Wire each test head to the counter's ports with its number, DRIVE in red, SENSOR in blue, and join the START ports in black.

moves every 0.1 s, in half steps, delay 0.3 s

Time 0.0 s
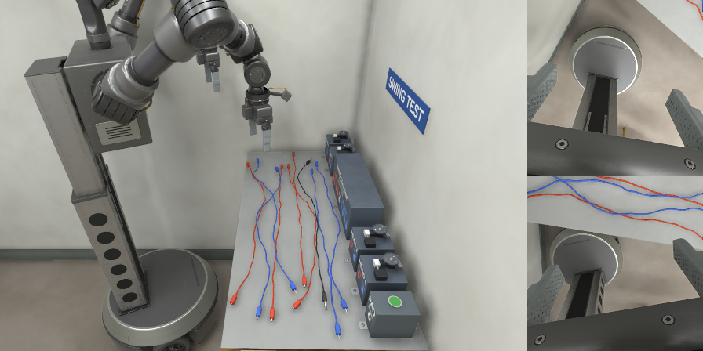C534 R492626477500600500536500407110e469528426 L448607551500600500536500407110e403504589

hold
B500500497
B501500490
B501500480
B502500469
R500500496 B502500459
L500500496 B503500450
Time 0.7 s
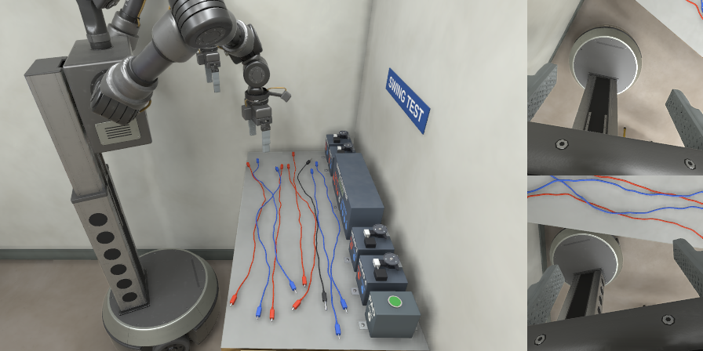C534 R491626474500600500534500406110e467528423 L449607550500600500534500406110e405504588

B503500442
R498500499 B503500434
R498500499 B503500429
B504500424
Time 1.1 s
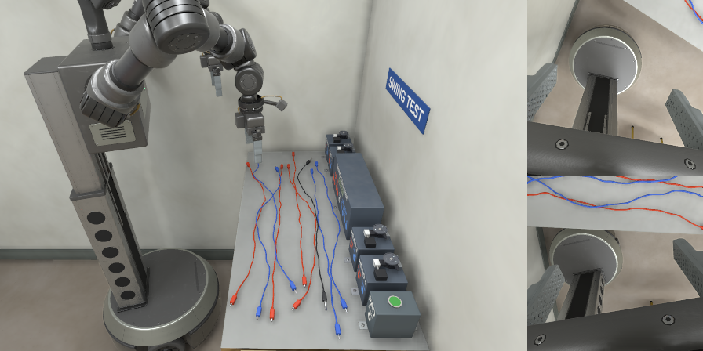C534 R485626456500600500521500402110e454528409 L454607537500600500521500402110e416504581

B505500419
R499500497 B505500417
L501500498 B504500416
B504500414
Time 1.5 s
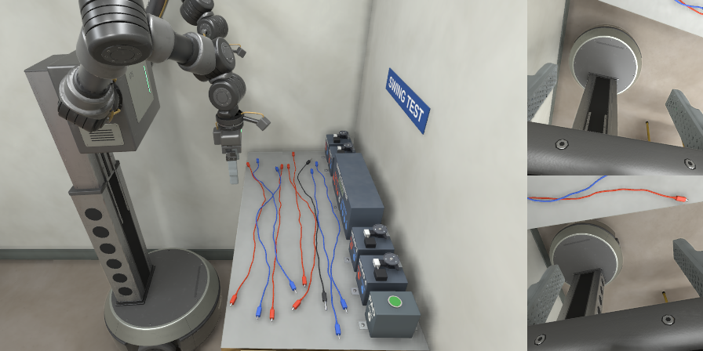C534 R471626431500600500499500400110e431528391 L459607516500600500499500400110e431504568

B504500415
B505500419
B505500422
B504500428
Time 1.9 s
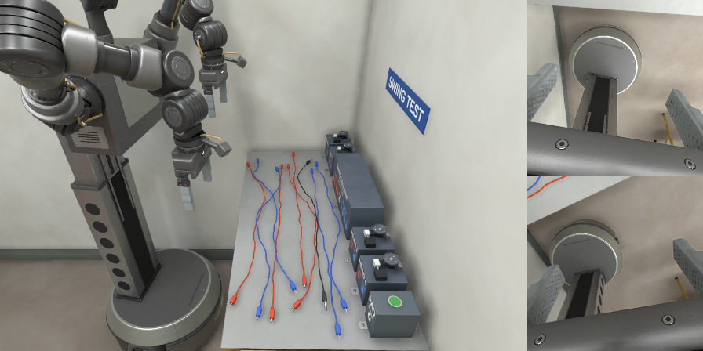C534 R450626406500600500475500403110e401528378 L458607492500600500475500403110e444504549

L501500503 B503500433
B503500440
R498498504 B503500449
B503500457
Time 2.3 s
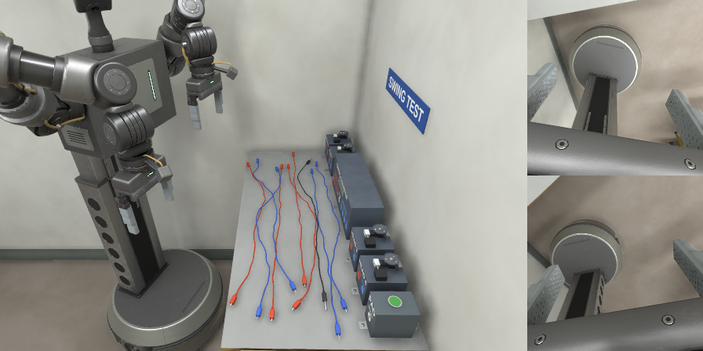C534 R427627390500600500455500411110e373528373 L453607472500600500455500411110e451504531

R504500502 B502500467
L504500502 B501500477
R504500502 L503500504 B501500488
R503498504 B504500496
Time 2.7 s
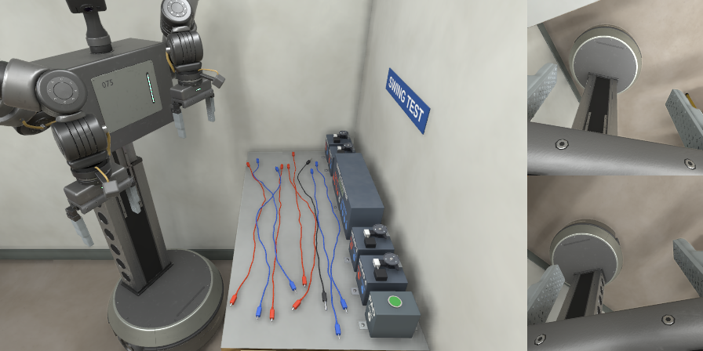C534 R411626382500600500444500417110e356528372 L448607461500600500444500417110e454504519

B513500500
B526500501
B540500500
B552500499
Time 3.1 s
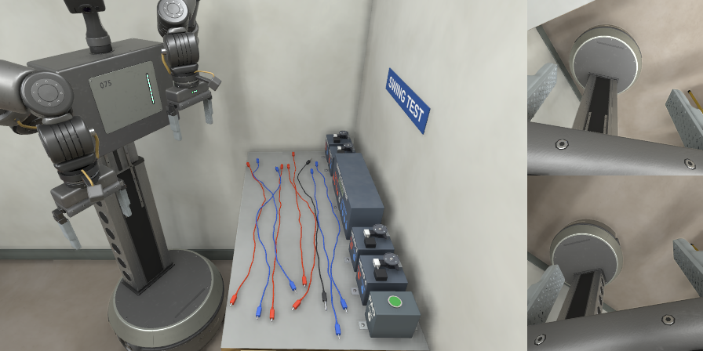C534 R410626381501600500442500418110e355528372 L448607459500600500442500418110e456504516

B560500499
B565500499
B565500499
B560500499
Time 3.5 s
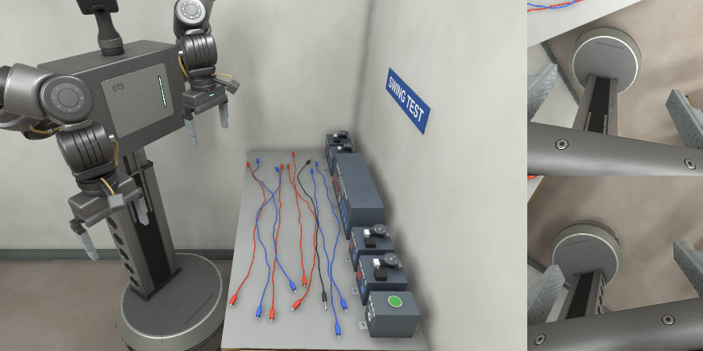C534 R427626369500600500442500418110e371528360 L465607447500600500442500418110e471504505

B553500500
B544500500
B531500500
B516500500
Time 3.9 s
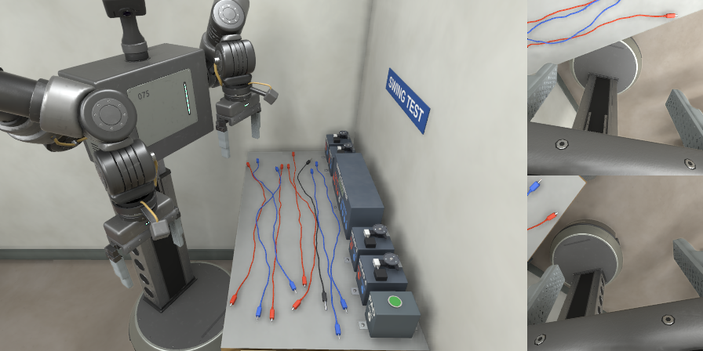C534 R448627354500600500442500418110e392528346 L486607432500600500442500418110e492504491

B505500503
B500500512
B501500524
R504500502 L504500502 B502500537
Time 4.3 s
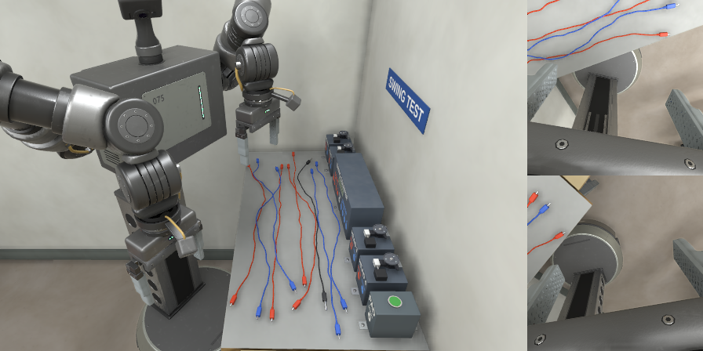C534 R455627349500600500442500418110e399528341 L493607427500600501442500418110e499504486

B503500547
L509502500 B504500557
R503498504 B505500564
L497498505 B505500571
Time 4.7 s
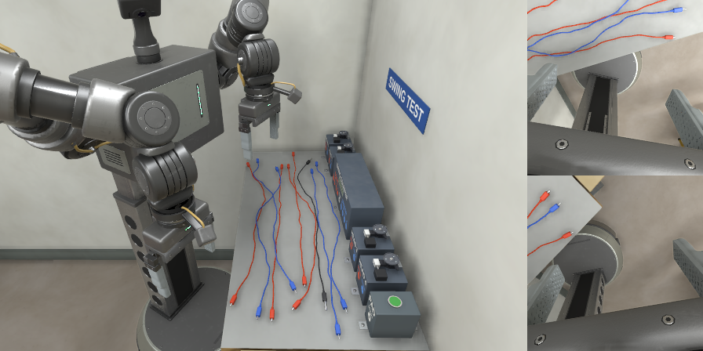C534 R466626354500600500450500413110e412528340 L497607435500600500450500413110e499504493

R500498504 B504500576
B505500581
B505500583
B506500583
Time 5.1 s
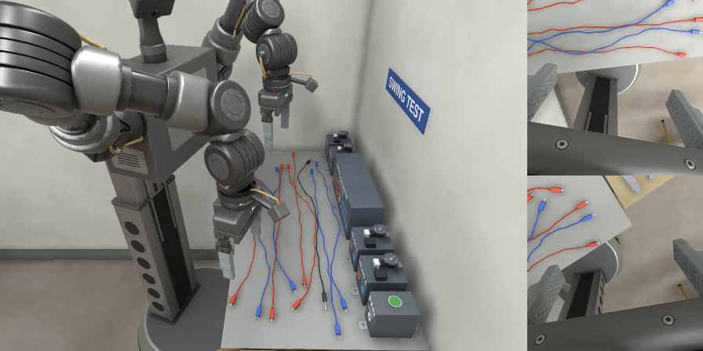C534 R492626367500600500468500405110e442528342 L506607452500600500468500405110e496504510

L499500502 B505500581
B505500577
B504500572
B504500566
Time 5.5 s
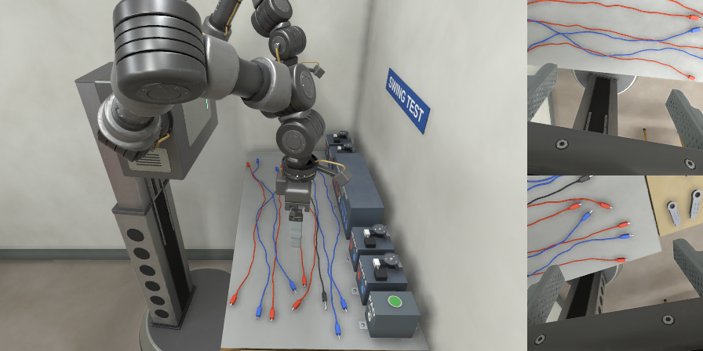C534 R519627388500600500491500400110e476528352 L513607474500600500491500400110e489504528

B504500558
B504500548
R499500497 B503500537
L499500497 B502500526
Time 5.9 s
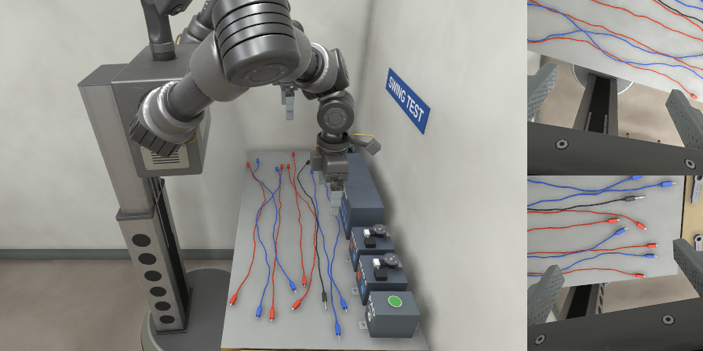C534 R536626410500600500510500401110e501528366 L513607493500600500511500401110e480504541

B501500514
R496498496 L498498495
hold
R499500497
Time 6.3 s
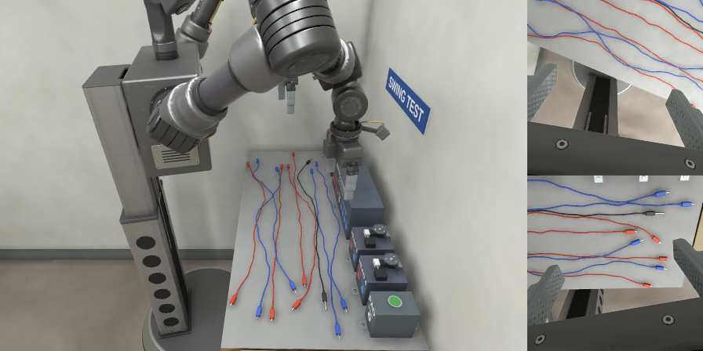C534 R542626420500600500519500402110e511528373 L513607501500600500519500402110e475504546

hold
hold
hold
hold
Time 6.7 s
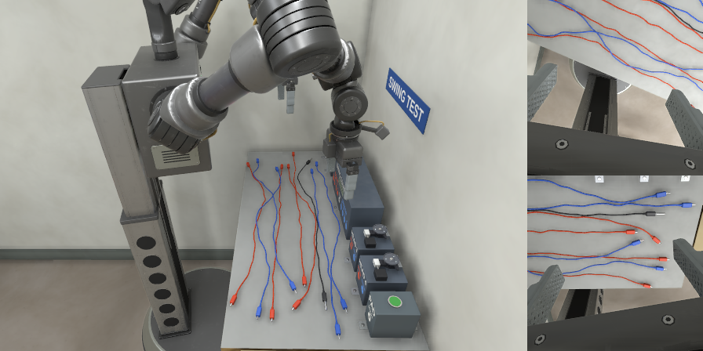C534 R542626419500600500519500402110e510528373 L513607500500600500519500402110e475504546

hold
hold
R500492500e500492500 L500492500e500492500
R500478500e500480500 L500480500e500480500
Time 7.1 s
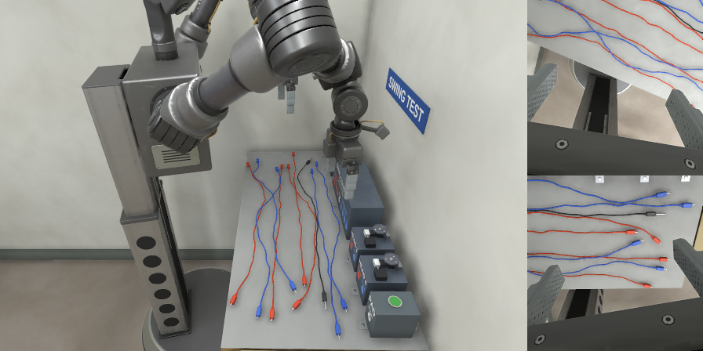C534 R542626419500600500519500402110e510528373 L513607500500600500519500402110e475504546

R500462500e500464500 L500462500e500464500
R499450502e497452501 L497450501e497454501
R499442502e496446500 L499440502e495448502
R500442500e496446500 L499442502e495448502
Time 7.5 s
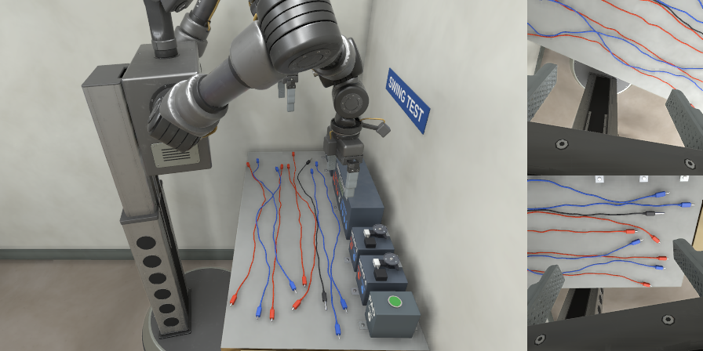C534 R542623419500600500519500402110e510525373 L513603500500600500519500402110e475501546

R500448500e498450499 L500448500e498450499
R500454500e500452500 L500454500e501452498
R500454500e500454500 L500454500e501454498
R500454500e500454500 L500454500e502454501
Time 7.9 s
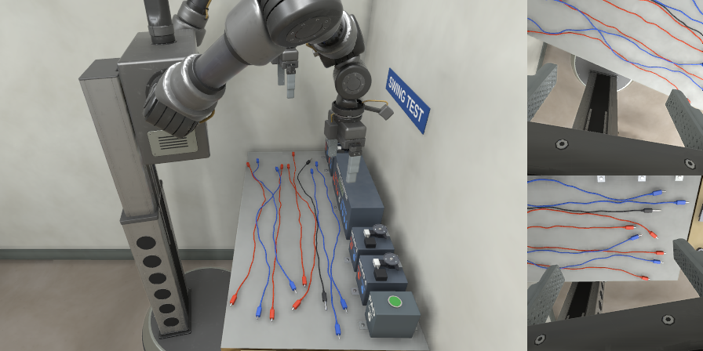C534 R542612419500600500519500402110e509515373 L513592500500600500519500402110e474491546

R500452500e500454500 L500454500e502454501
R497454501e500454500 L500454500e503454499
R499454502e500454500 L499454502e500454500
R500460500e503456499 L500460500e503456499
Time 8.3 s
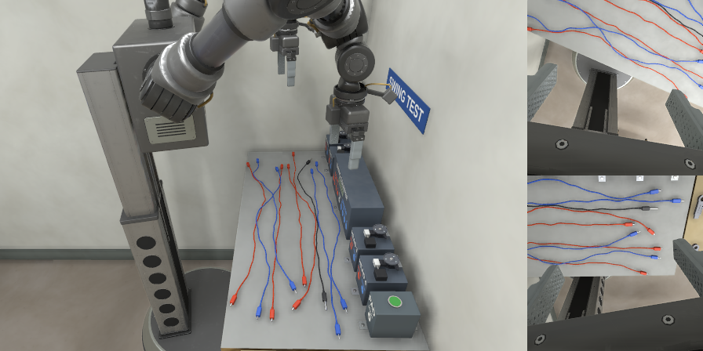C534 R542603419500600500519500402110e509506373 L513583500500600500519500402110e474482546

R500470500e506464501 L500470500e508462497
Le506478496
hold
hold
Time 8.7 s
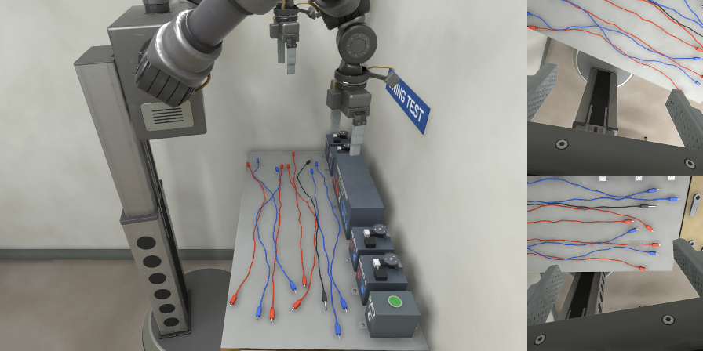C534 R542595419500600500519500402110e510497373 L513576500500600500519500402110e475473546

hold
hold
hold
L498500499
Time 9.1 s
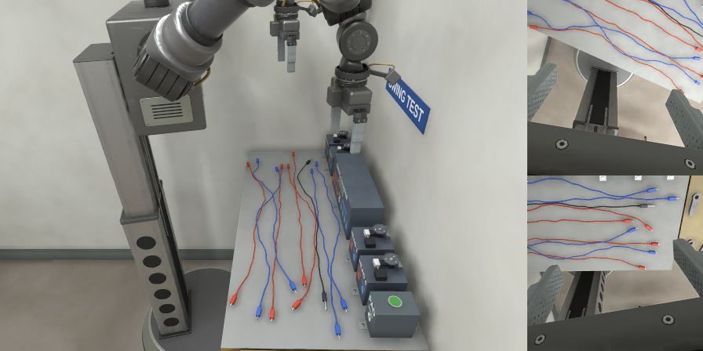C534 R542595419500600500519500402110e510497373 L513576500500600500519500402110e475473546

L500502496497498501500
L499504488495496502500
L499508479492492503500
L496512471487488505500
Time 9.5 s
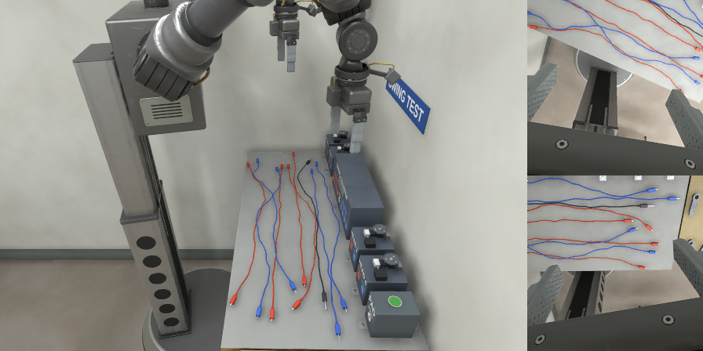C534 R542595419500600500519500402110e510497373 L513576500500600500519500402110e476473546

L496514462484484505500
L494514453480480508500
L494514445477476511500
L493512438471472514500
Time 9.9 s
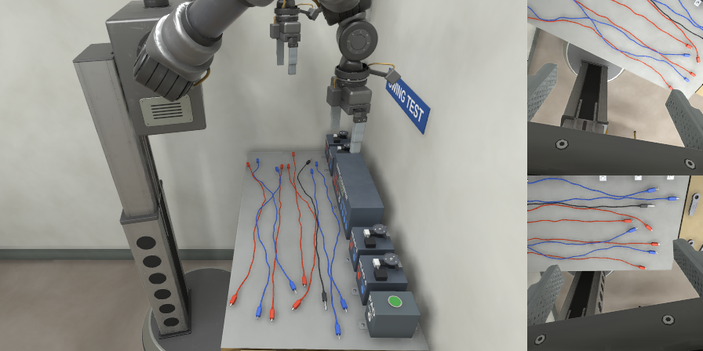C534 R542595419500600500519500402110e510497373 L512578495497600492526493404110e480475548

L492510431467468517500
L493504425465462521500
L492498422464458527500
L494490419461454534500e560578545
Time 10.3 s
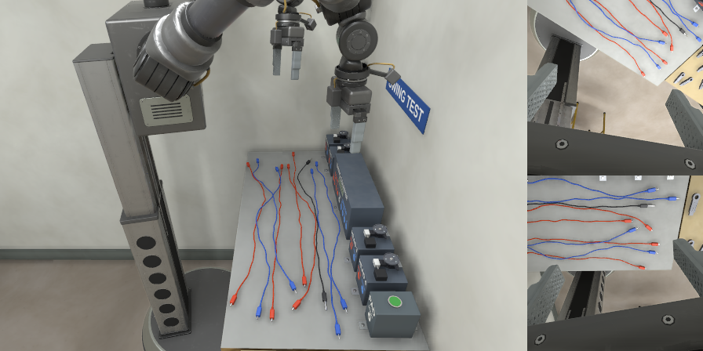C534 R542595419500600500519500402110e510497373 L511580483492596474544480412110e488483554

L496484418458448539500e562588551
L504474419457444546500e559596552
L511462425455440554500e553602551
L520454432455440563500e548612553
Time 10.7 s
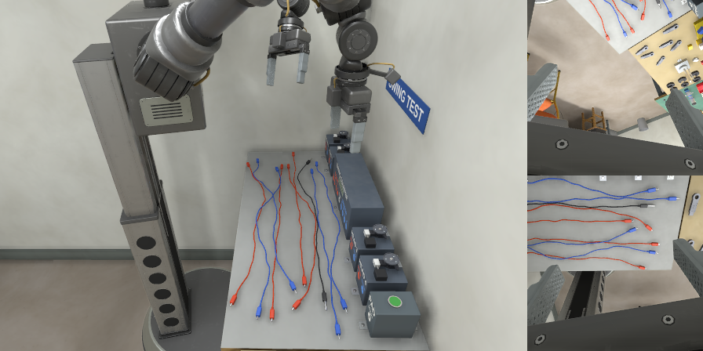C534 R542595419500600500519500402110e510497373 L510579468486584448572473437110e499496562

L533446443454438571500
L548442457452436579500
L563438473449434589500
L578440492448436595500
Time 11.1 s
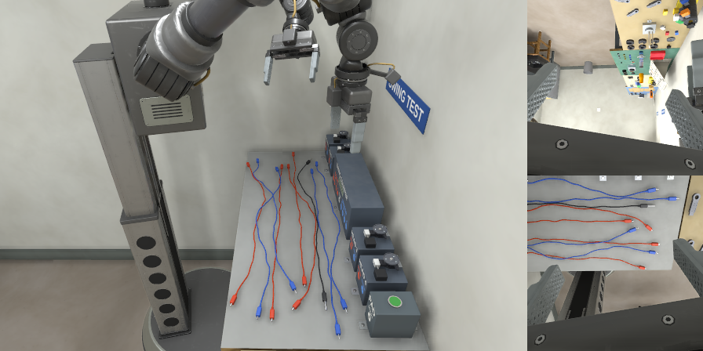C534 R542595419500600500519500402110e510497373 L514571454484558420597494477110e508516571

L594446513448438601500e505650554
L610456535445438607500e494656548
L617474552442440612500e482654545
R500500500 L609498550441442614500
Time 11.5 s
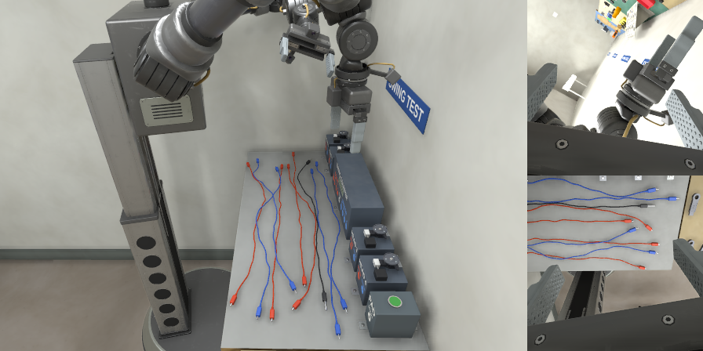C534 R542595419500600500519500402110e510497373 L528559452499522402586551510110e511542581

L581524527446444609500
L542536496456450599500
L508538475464456585500e499588448
L490536471469460576500e500578442
